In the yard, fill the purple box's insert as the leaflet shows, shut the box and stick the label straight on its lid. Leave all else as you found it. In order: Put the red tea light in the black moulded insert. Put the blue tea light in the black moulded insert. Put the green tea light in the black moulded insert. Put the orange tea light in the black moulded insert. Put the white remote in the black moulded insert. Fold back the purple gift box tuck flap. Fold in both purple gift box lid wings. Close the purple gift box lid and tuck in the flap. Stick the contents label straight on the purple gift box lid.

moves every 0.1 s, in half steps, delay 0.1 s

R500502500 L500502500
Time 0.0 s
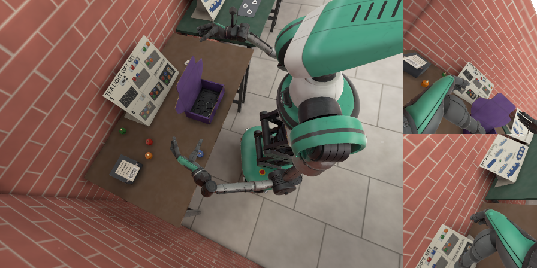C568 R474675456403514481485523596096t515488623i521606624m504606625r487607622l472604602e590717435 L459687316507507600599511492096t515512623i521394624m504394625r487393622l472396602e557720274

Rm500498500
Ri498500500m500481499r500489501l500498501
Ri496500500m500456485r500458494l502476507
Ri495500500m502445462r502437467l506446496
Rm502459456r503449447l507439468
Ri498500500m502482469r502477457l505461455
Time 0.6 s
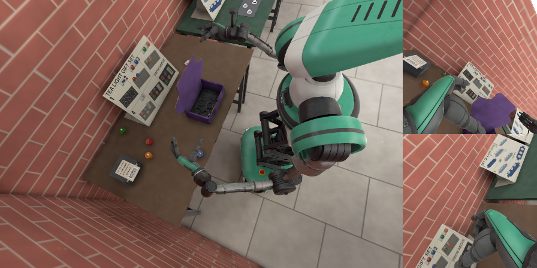C568 R474675456403514481485523596076t515488623i517605624m505553599r488550602l476562606e590717435 L459687316507507600599511492096t515512623i521394624m504394625r487393622l472396602e557720274

Rl501490465
Rm500499494r500500496l500501484
Ri500499500m500500495r500501495 Lr500501500
R489502493502498496500t500506501i500494501l501500497 L509510492499498498500t500494501i500506501m500506500r500506500l500504502
R471500483505496492500t500511501i500489501m500500499 L521524480495496496500t500489501i500511501m500512500r500512500l500509504
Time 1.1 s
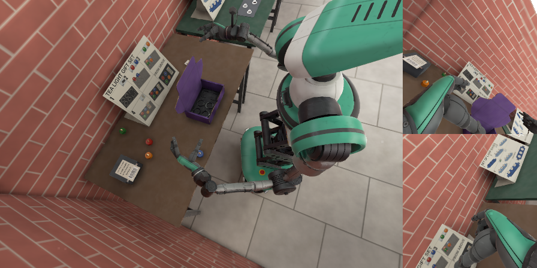C568 R474675456403514481485523596071t515488623i516605624m506543576r490540569l478539561e590717435 L459687316507507600599511492096t515512623i521394624m504394625r487393622l472396602e557720274

R446496469509494488500t500512501i500485501 L534542463491490494500t500488501i500512501m500512500r500512500
R426494458512492481500t500513500i500486500e409474551 L544554450487486489500t500487500i500512500m500512500r500512500l500504502
R416494455514492473500t500513500i500487500 L548562440483480484500t500488500i500511500m500512500r500512500l501506503
R421496454513494471500t500512500i500494500 L544562441481478481500t500488500i500511500m500512500r500512500l501510503
R437498458511494475500t500506500i500496500 L537558445480478479500t500494500i500506500r500507500l500510502
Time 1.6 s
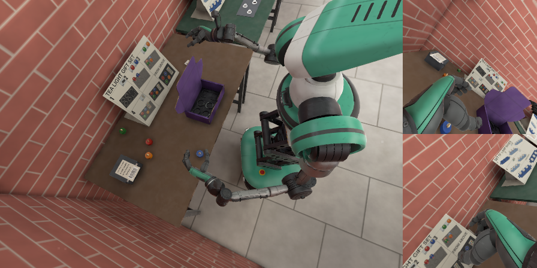C568 R456675446408532477482517597040t515508624i516583625m506543575r490540566l479539560e572712445 L469700304495518598600501505064t515492624i521414626m504414625r488414622l472406608e572722270

R458500465506494480500t500501500 L531550451480478479500t500488500i500505500m500502500r500504500l500509501
R477502477504494488500t500508499i500489499m500500498r500500498l500500499 L525546457482478478500t500499500i500502500m500502500r500502500l500502500
R492502491t500501500i500499500m500501500r500500499l500500499 L520544460481478476500t500497500i500504500m500504500r500504500l500505500
Rt500507500i500493500m500500499 L515540463481478476500t501489498i500508499m500506499r500503500
Rt500498501i500505501m500500501r500500501l500500501 L511538468481478476500t502474494i500515497m500508498e522494494
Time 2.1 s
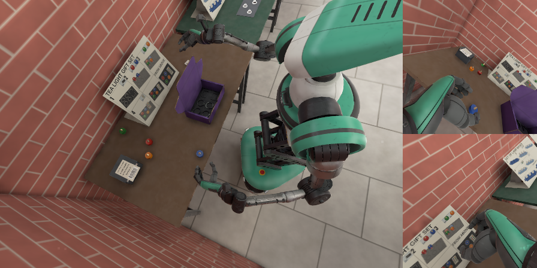C568 R449675440414545476480514597030t515515624i516577625m506544574r490540565l479539559e557706447 L475713291480537591595484527048t515484624i521422626m504421625r488421622l473419609e587719265

Rt500498500 L508540471481478476500t500496500i500503500m500502500
L508538474479478477500t499511502i500494501m500498501
L509540476479478477500
L508540479479478477500
L508542483479478477500i500499500
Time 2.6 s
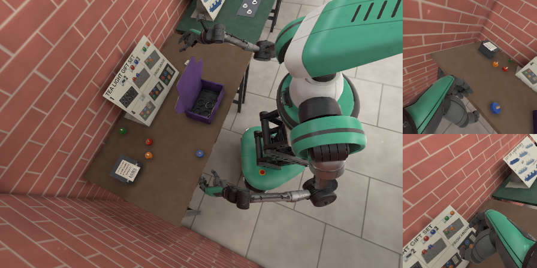C568 R449675440414544475480515597033t515513624i516580626m506543574r490540566l478539560e557706447 L477723284472557577582473550044t515482625i521423625m504423625r488422622l473421609e592718264

L510544485479478477500
L512550488479478477500
L516554492479478480500
L521560496477478481500
L526570501475476482500
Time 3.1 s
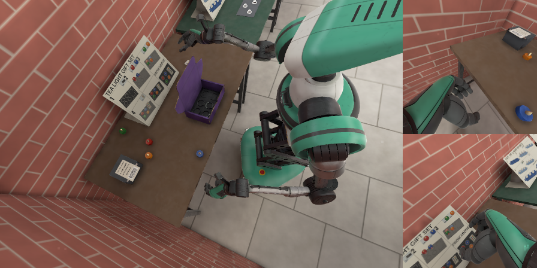C568 R449675440414544475480515597033t515513624i516580626m506543574r490540566l478539560e557706447 L480737279470575558564470571046t515484625i521423625m504423625r488422622l473421609e592718265

L533580504475478485500
L542588507474478488500
L546594507475480489500e538498535
L551598507479484492500e540494532
L551598504481490495500e540490516
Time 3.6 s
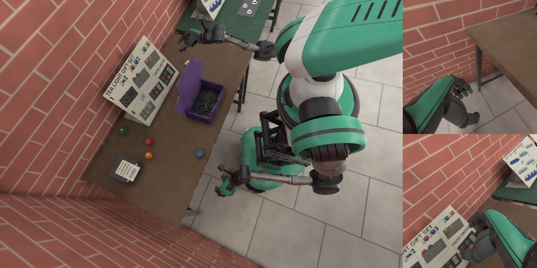C568 R449675440414544475480515597033t515513624i516580626m506543574r490540566l478539560e557706447 L489759279470589534545481588046t515484625i521423625m504423625r488422622l473421609e599719274

L551598499483492499500e536486497
L552596494487496501500e531484493
L554594488490500499500e532484502
L556594485493504500500e526488505
L556594480493506500500e523488503
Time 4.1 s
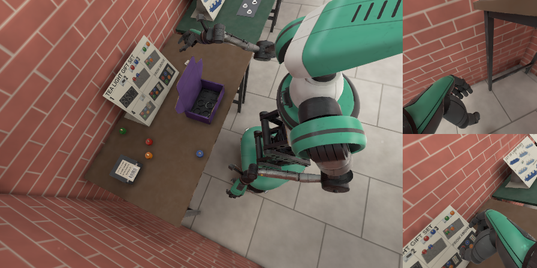C568 R449675440414544475480515597033t515513624i516580626m506543574r490540566l478539560e557706447 L503785277470593522541492591046t515484625i521423625m504423625r488422622l473421609e608716276

L556592477493508500500e518490499
L557588475496510500500
L561588473497510499500
L564584471496510498500
L567580471496510498500e503500505
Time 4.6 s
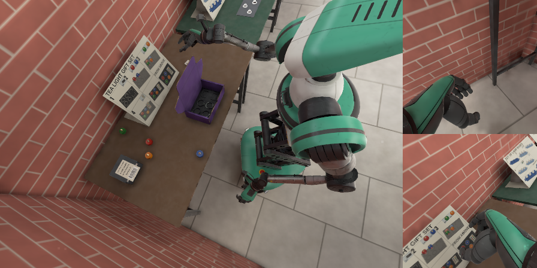C568 R449675440414544475480515597033t515513624i516580626m506543574r490540566l478539560e557706447 L518808270472594520548496587046t515484625i521423625m504423625r488422622l473421609e612714276

L571578474496508498500e497500495
L572570475493506497500e497502499
L575560480492502495500e499502498
L567546487494498494500e502500503
L551530492494498494500e502500503
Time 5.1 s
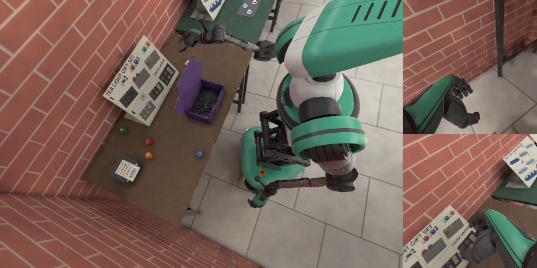C568 R449675440414544475480515597033t515513624i516580626m506543574r490540566l478539560e557706447 L537827264476596516553499585046t515484625i521423625m504423625r488422622l473421609e612714276

L530518496495498496500e502498499
hold
L502504499
hold
hold
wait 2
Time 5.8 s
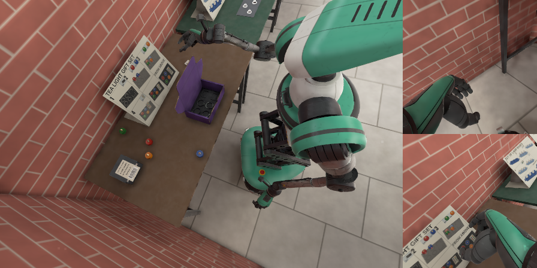C568 R449675440414544475480515597033t515513624i516580626m506543574r490540566l478539560e557706448 L543830263478597514552500585046t515484625i521423625m504423625r488422622l473421609e613714277

R500504500 L500504500
hold
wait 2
R500496500e492504484 L498496501e503496512
R502480499e485508448 L497482502e507486531
R502462499e478502422 L497466502501500502500e509472546
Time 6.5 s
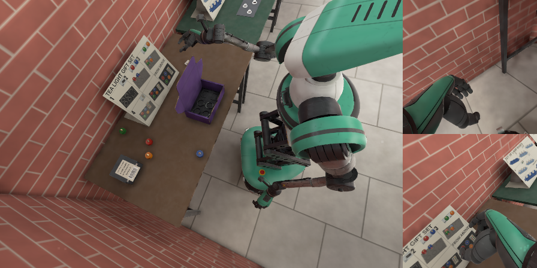C568 R449675440414544475480515597033t515513624i516580626m506543574r490540566l478539560e556707446 L542829263478597514552500585046t515484625i521423625m504423625r488422622l473421609e613714278

R503450501e475488412 L498454501e511462549
R501450502500502500500e473478413 L503450501e511458549
R500456500e479472424 L501454502e506460545
R497464499e483468426 L502460503e499464548
R498474501e489468425 L502470503e487468555
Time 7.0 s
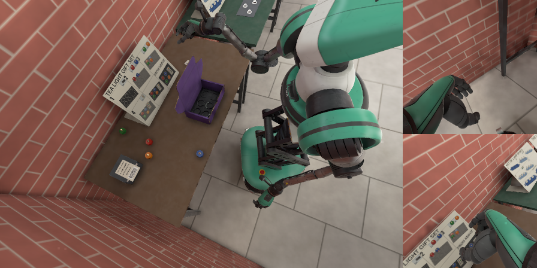C568 R449663440414544475480515597033t515513624i516580626m506543574r490540566l478539560e550704425 L542818263477596514552500585046t515484625i521423625m504423625r488422622l473421609e615704290

R498490501499500498500e492474425 L504486502e474480565
Re495488449 L502498503e478494548
L502504503e492500521
Le502502503
Le503500498
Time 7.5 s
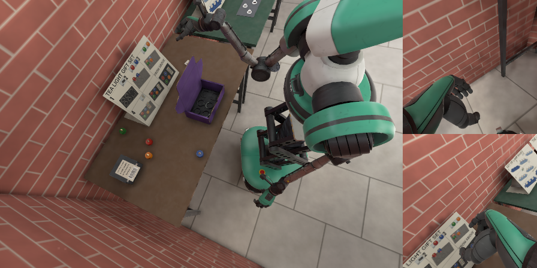C568 R449658440414545475479515597033t515513624i516580626m506543574r490540566l478539560e549699411 L543813263478597513552500585046t515484625i521423625m504423625r488422622l473421609e611700301

Le502500499
Le502500499
R500502500
B502504500
B506513499
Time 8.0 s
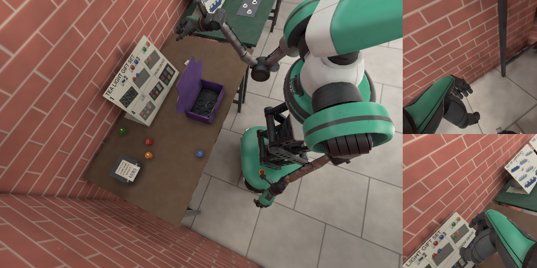C568 R449658440414545475480515597033t515513624i516580626m506543574r490540566l478539560e549699411 L542813263477597513552500585046t515484625i521423625m504423625r488422622l473421609e611700301

B512524498
B518535497
B522545497
B525552496
B528556495
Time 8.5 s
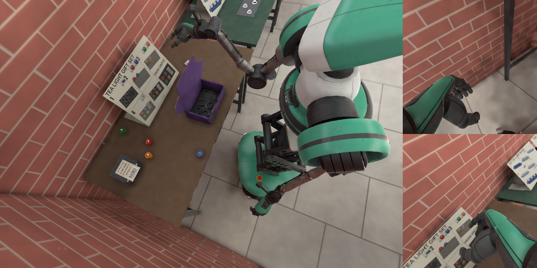C568 R442659427414544475480515597033t515513624i516580626m506543574r490540566l478539560e542699397 L534812249477597513552501585046t515484625i521423625m504423625r488422622l473421609e604700287

B529558495
B528557496
B526554496
B524548496
B520540497
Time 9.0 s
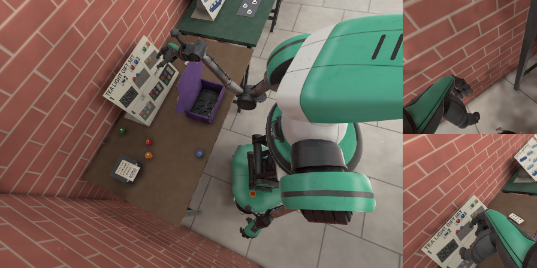C568 R428658399414545477482515597033t515513624i516580626m506543574r490540566l478539560e527699368 L517813220478597514554500584046t515484625i521423625m504423625r488422622l473421609e587700257

B515530498
L502500503 B509519499
hold
hold
hold
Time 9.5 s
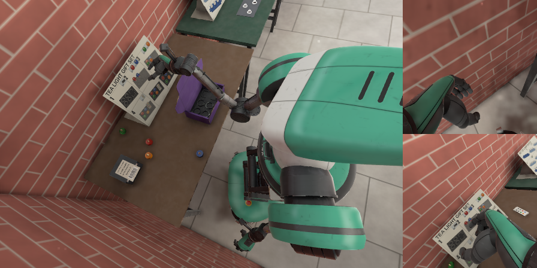C568 R421658386413545478483515597033t515513624i516580626m506543574r490540566l478539560e520699355 L509813207478597514555500584046t515484625i521423625m504423625r488422622l473421609e580700243

hold
hold
hold
hold
hold
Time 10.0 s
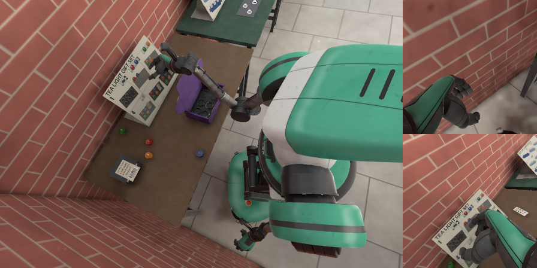C568 R421658387413545478483515597033t515513624i516580626m506543574r490540566l478539560e520699355 L510813207478597514554500584046t515484625i521423625m504423625r488422622l473421609e580700244

hold
hold
R489512483502498496500e504500514
R477526465506494494500e508500531
R465538446510492486500e506494549
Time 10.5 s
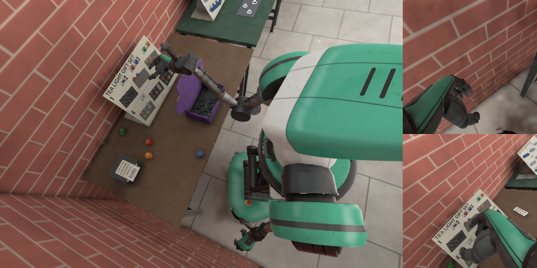C568 R421658387413545478483515597033t515513624i516580626m506543574r490540566l478539560e521699356 L510813207478597514555501584046t515484625i521423625m504423625r488422622l473421609e580700244

R456548433513490480500e494486549
R451556429515490479500e483480533
R449562426513486480500e477486505
R452566426507482486500e485494488
R457572430503476493500e497504485
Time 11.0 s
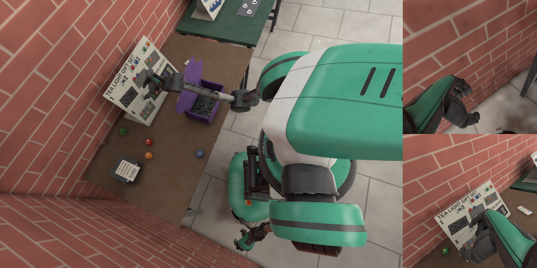C568 R410673369425561476475507597033t515513624i516580626m506543574r490540566l478539560e518696365 L510813207478597514554500584046t515484625i521423625m504423625r488422622l473421609e580700244

R466580436501474497500e512510490
R472588442502472496500
R478592448506474494500
R480596451511478491500
R483598452516482487500e496498498
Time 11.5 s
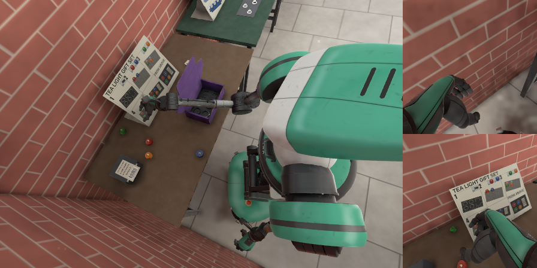C568 R401694352435567463455506589033t515513624i516580626m506543574r490540566l478539560e520697362 L510813207478597514554501584046t515484625i521423625m504423625r488422622l473421609e580700244

R485596455518482484500e487490509
R488594460518484484500e482488509
R489588464515488486500e481492496
R491570472510492489500e487496487
R494548480506494494500e491498487
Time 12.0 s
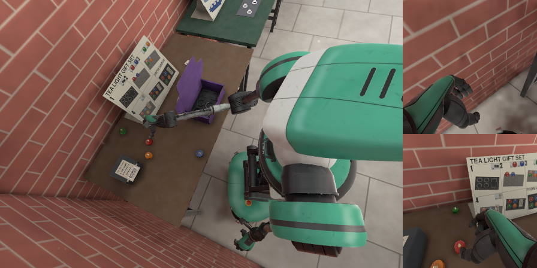C568 R398719340451580465442500582033t515513624i516580626m506543574r490540566l478539560e517696362 L510813207478597514554500584046t515484625i521423625m504423625r488422622l473421609e580700244

R500526488e496498493
R501510497
hold
hold
hold
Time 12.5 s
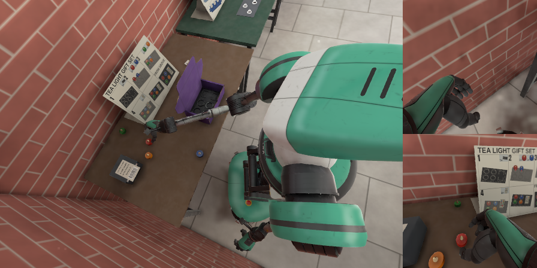C568 R397726338454582466440499580033t515513624i516580626m506543574r490540566l478539560e516695360 L510813207478597514554500584046t515484625i521423625m504423625r488422622l473421609e580700244

R489512498499500498500t500498500i500502499e489492505
R481526496e478484507
R475540495e476484499
R477548494e477484494
R483544492e479486497
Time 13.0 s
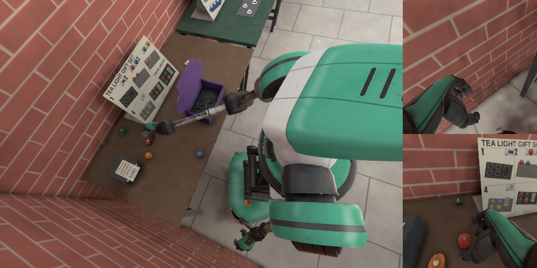C568 R394730337454582466440500580036t515512624i516582625m506543574r490540566l478539560e512693361 L510813207478597514554500584046t515484625i521423625m504423625r488422622l473421609e580700244

R490532495e484490498
R496520498
hold
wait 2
R500504500
R500508500
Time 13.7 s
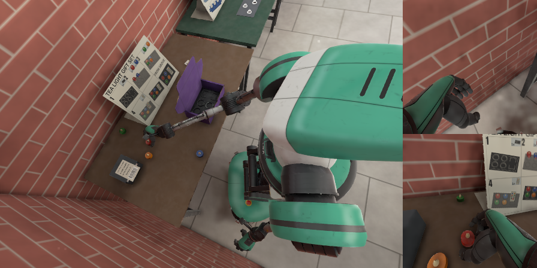C568 R391737336454582466440500580036t515511624i516582625m506543574r490540566l478539560e509691360 L510813207478597514554500584046t515484625i521423625m504423625r488422622l473421609e580700244

R500510500
R500512500
R500512500
R500512500
R500510500
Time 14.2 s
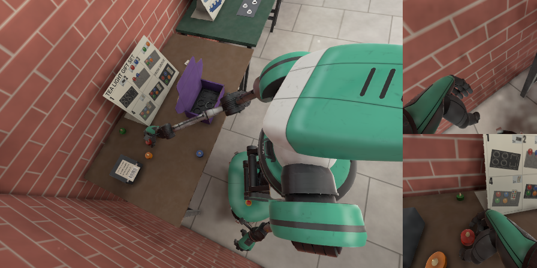C568 R391739336454582466440500580036t515511624i516582625m506543574r490540566l478539560e509691359 L510813207478597514554500584046t515484625i521423625m504423625r488422622l473421609e580700244

R500510500
R500510500
R500512500
R500502500
hold
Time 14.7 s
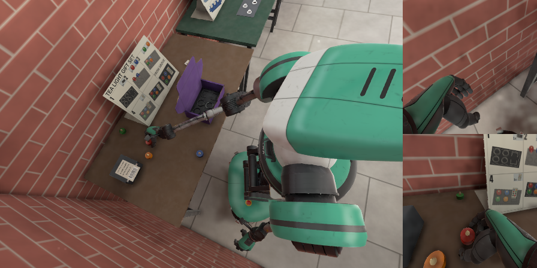C568 R391741336454582465440500580036t516511624i516582625m506543574r490540566l478539560e509691358 L510813207478597514554501584046t515484625i521423625m504423625r488422622l473421609e580700244

hold
hold
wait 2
R498500501t499505500i499496500
R498496501t500510500i500490500
Rt500512500i500488500
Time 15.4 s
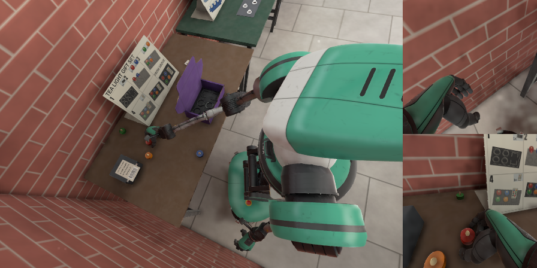C568 R391741336454582466440500580033t515514624i515580625m506543574r490540566l478539560e509691358 L510813207478597514554500584046t515484625i521423625m504423625r488422622l473421609e580700244

Rt500501500i500499500
Rt500504500i500496500m500500499r500500499l500500499
Rt500502500m501500500r501500500
Rt500504500i500496500m501500500r501500500l501500500
R499498498t500501500i500501500m500500501
R499480498t500505499i500496499m499500499r499500499l501500500
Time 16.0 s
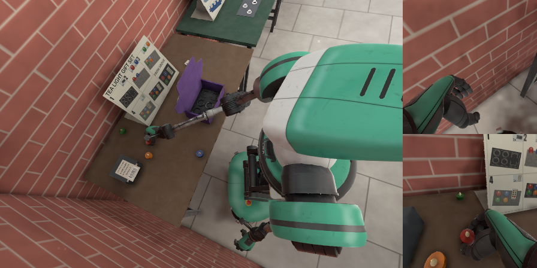C568 R391740336454582466440500580021t515521624i515572625m507543574r491540566l479539559e509691359 L510813207478597514554500584046t515484625i521423625m504423625r488422622l473421609e580700244

R499458498t501510498i501491498m500500497r499500497l500500497
R499432496t501512498i501488498
R502414489500498500500t501511498m500500497r500500497
R507400488501494502500t500512498i501488498m500500497r500500497l501501497
R513398491501492502500i502487497m500500497e496490527
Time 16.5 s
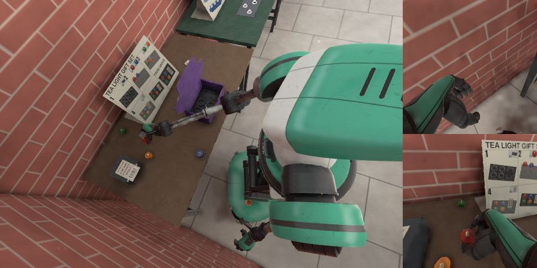C568 R391726335454582465440500580018t515523624i515571625m507543571r490540563l479539557e509690361 L510813207478597514554500584046t515484625i521423625m504423625r488422622l473421609e580700244

R523398495500492500500t501512497m500500497r500500497e498488530
R531400499500492500500m500500497r500501497l500500498e500490529
R537400505501492502500e502492529
R543404508501492502500m500500497r500501497l500500498e504492531
R548406512501492502500e505490533
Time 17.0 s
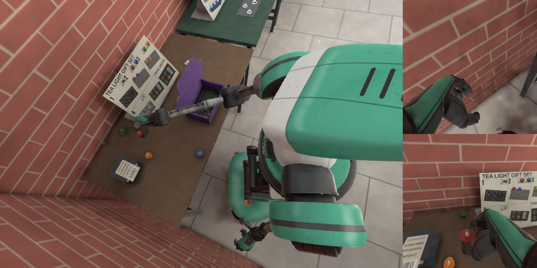C568 R397699334455582463435498576018t515523624i516570625m507543566r490541559l479540553e509688368 L510813207478597514554500584046t515484625i521423625m504423625r488422622l473421609e580700244

R552410514501492502500e505488533
R557412518500492500500i501488498m500501498r499501499l500501499
R561414520500490500500
R565418522500490500500
R567424523500490500500i501488497m500501500r500502499l500501499
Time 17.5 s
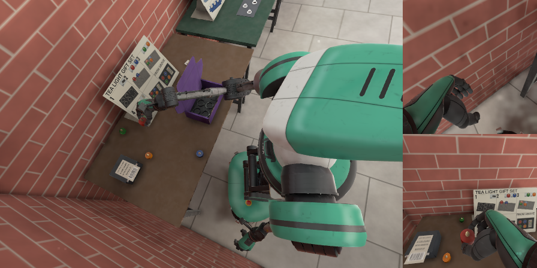C568 R410677337456581461430497571019t515523624i516570625m507544563r490541557l478541552e511686376 L510813207478597514554500584046t515484625i521423625m504423625r488422622l473421609e580700244

R567432523499490498500
R566444524498492497500
R556464521497492495500e509490525
R541482516
R523494509498496497500
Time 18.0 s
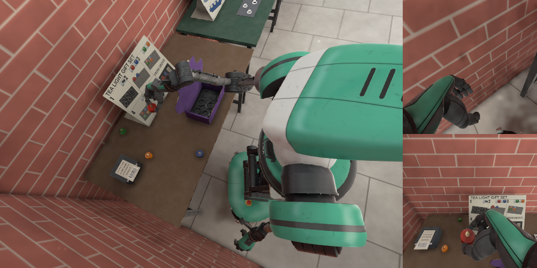C568 R429658344461581456424498565019t515523624i515570625m507545563r490543556l478542551e513683383 L510813207478597514554500584046t515484625i521423625m504423625r488422622l473421609e580700244

hold
R500504500
hold
B500500499
B500501491
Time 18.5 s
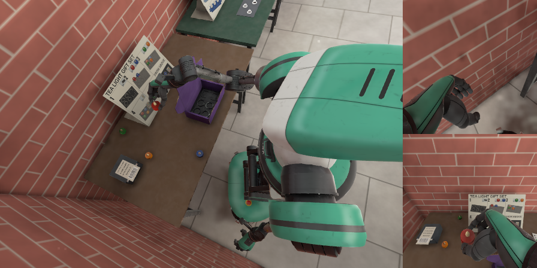C568 R432657345463581455423500564019t515523624i515570625m507545563r490543556l478542550e514683384 L510813207478597514554500584046t515484625i521423625m504423625r488422622l473421609e580700244

B501502476
B501503460
B502504446
B502504437
B502504432
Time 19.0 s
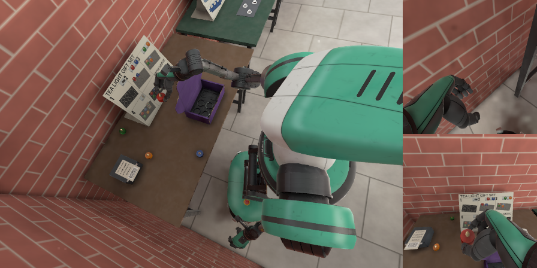C568 R437657354459581458429500570019t515523624i515570625m507545563r490543556l478542550e524683387 L502813211479597516561500579046t515484625i521423625m504423625r488422622l473421609e574700240

B502505433
B502505439
B502504450
B501502464
B501501481
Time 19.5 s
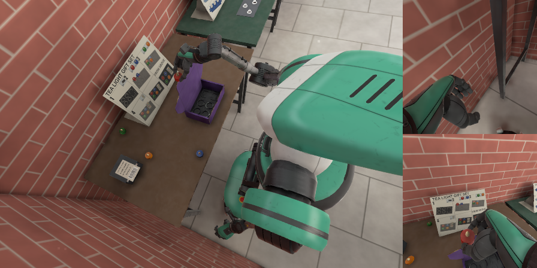C568 R453657378450581469447500585019t515523624i515570625m507545563r490543556l478542550e546683390 L484813223483597520578500562046t515484625i521423625m504423625r488422622l473421609e561700235

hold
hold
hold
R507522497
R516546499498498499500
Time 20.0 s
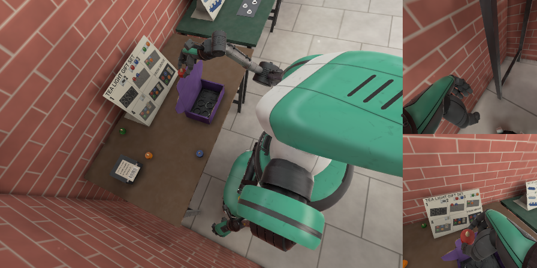C568 R457657383449581471451500587019t515523624i515570625m507545563r490543556l478542550e549683390 L480813227484597521581500558046t515484625i521423625m504423625r488422622l473421609e559700235

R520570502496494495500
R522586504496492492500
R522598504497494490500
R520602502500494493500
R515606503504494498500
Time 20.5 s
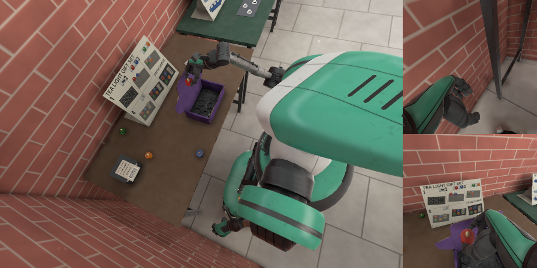C568 R462676383454583467447505585019t515523624i515570625m507545563r490543556l478542550e563691387 L480813227484597521581500559046t515484625i521423625m504423625r488422622l473421609e559700235

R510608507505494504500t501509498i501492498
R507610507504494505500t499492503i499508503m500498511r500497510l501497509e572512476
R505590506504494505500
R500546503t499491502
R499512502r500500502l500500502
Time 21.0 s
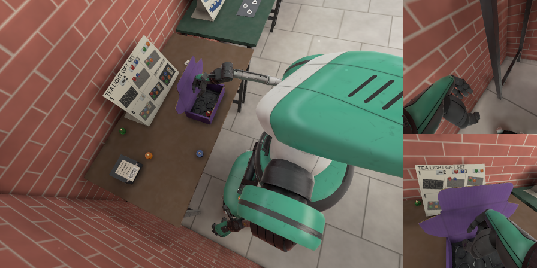C568 R465703384455583467442502582011t515529624i516566625m507543571r490540563l479539557e581695381 L480813226484597521581501559046t515484625i521423625m504423625r488422622l473421609e559700235

Rr500500501
Rt500501500
Rt500495500i500505499
Rt500489500i500511499
hold
